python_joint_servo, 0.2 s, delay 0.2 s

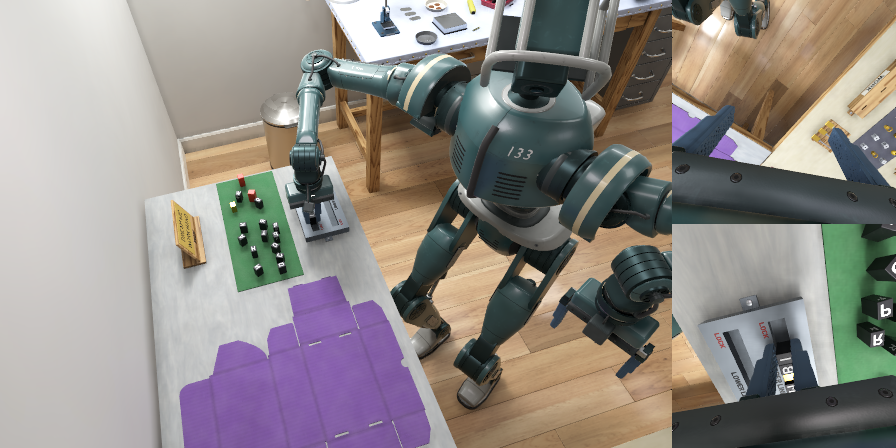R joints 56 76 -68 124 -103 85 -18, 350 -320 32, 0 0 -100, 90 -43 0, 17. L joints 15 109 4 128 117 -94 37, 292 356 240, 0 0 -100, 0 100 0, 110. Torso joints 392. Base. Camera 835 390 1031, -40 -50 -77, -75 66 -4
right.servo_j([0.980, 1.325, -1.187, 2.166, -1.795, 1.489, -0.307])
right.gripper.move(0.017)
left.servo_j([0.264, 1.910, 0.076, 2.232, 2.045, -1.634, 0.645])
left.gripper.move(0.110)
torso.move(0.392)
base.move(0.000, 0.000, 0.000)

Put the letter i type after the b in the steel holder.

right.servo_j([0.979, 1.326, -1.186, 2.166, -1.794, 1.487, -0.308])
right.gripper.move(0.032)
